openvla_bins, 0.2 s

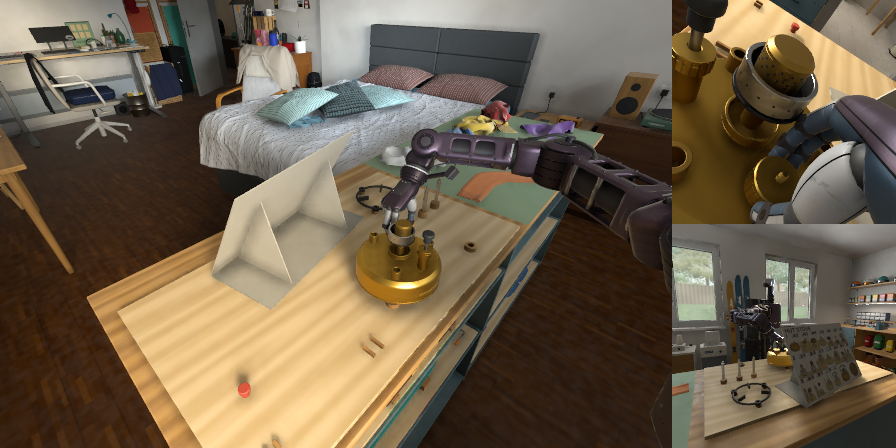R 154 15 771, 11 88 45, -81 34 -47, 29, tips 13 18 104, 20 60 105, 6 61 105, -8 34 53, -18 33 48. Base. Camera 573, -1 -82 -58

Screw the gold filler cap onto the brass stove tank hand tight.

127 128 128 128 148 142 45 128 129 128 128 127 128 127 127 128 128 128 127 128 128 127 128 128 128
